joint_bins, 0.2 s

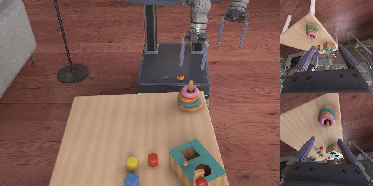R joints -24 133 141 -15 -73 43, 751 82 214, 37 -11 -92, 29 96 0, 80. L joints 16 12 42 27 -57 -43, 637 244 256, 63 -22 -74, 32 95 0, 80. Torso joints 444. Camera 1775 17 877, -78 -12 -62, -11 99 -6

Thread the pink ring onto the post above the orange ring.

done
